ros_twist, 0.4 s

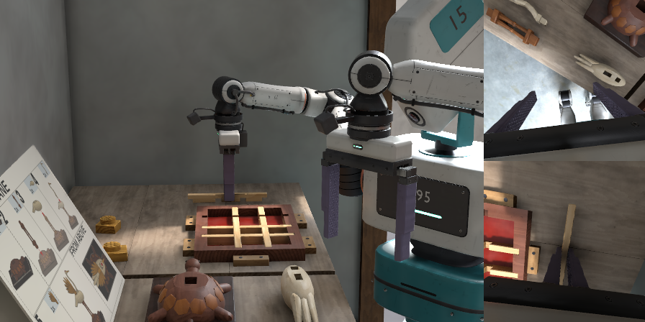R 126 -567 808, 0 0 -100, -63 -78 0, 13. L 429 98 936, 0 0 -100, 0 -100 0, 128. Base. Camera 1332 816 1342, -65 -72 -24, -74 67 -1

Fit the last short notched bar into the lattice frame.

right_twist: {linear: {x: 0.053, y: 0.097, z: 0.108}, angular: {x: 0.03, y: 0.02, z: 0.00}}
right_gripper: {position: 0.000}
left_twist: {linear: {x: 0.000, y: 0.000, z: 0.000}, angular: {x: 0.00, y: 0.00, z: 0.00}}
left_gripper: {position: 0.128}
cmd_vel: {linear: {x: 0.000, y: 0.000}, angular: {z: 0.000}}
